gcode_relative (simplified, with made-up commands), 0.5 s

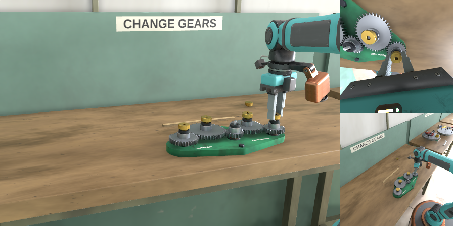R 402 -139 80, 0 0 -100, 19 -98 0, 29. Base. Camera -344 660 408, 82 -49 -30, -51 -86 2

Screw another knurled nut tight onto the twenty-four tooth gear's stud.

G91 G1 X0.0 Y0.0 Z0.0 A0.0 B0.0 C2.8 S40.6
